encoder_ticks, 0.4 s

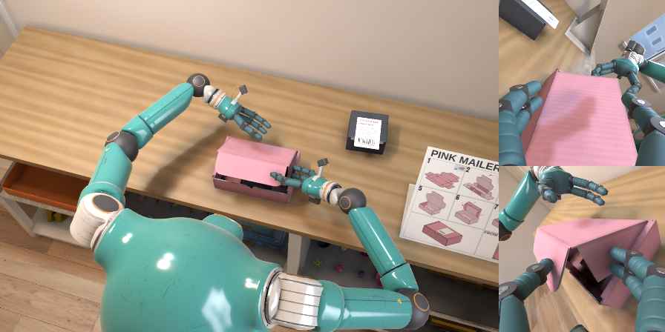R joints 34 56 -31 115 97 -37 88, 450 -70 134, 29 88 -37, 67 -46 -58, 74, tips 0 -46 145, 12 45 146, -12 45 147. L joints 65 38 -37 62 124 -77 54, 549 47 156, -15 -92 -36, -74 -14 65, 105, tips 0 62 145, 12 -61 147, -12 -61 147. Torso joints 468. Base. Camera -322 -329 1459, 48 23 -84, 38 -92 -4
2438,2682,1697,3360,3152,1624,3045,74,0,-46,145,12,45,146,-12,45,147,2782,2482,1632,2758,3458,1174,2668,105,0,62,145,12,-61,147,-12,-61,147,468,0,0,2048

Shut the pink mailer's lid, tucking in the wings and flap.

2436,2681,1697,3364,3143,1630,3042,72,0,-44,145,12,45,146,-12,46,147,2768,2416,1614,2711,3428,1205,2628,106,0,62,145,12,-61,147,-12,-61,146,468,0,0,2048
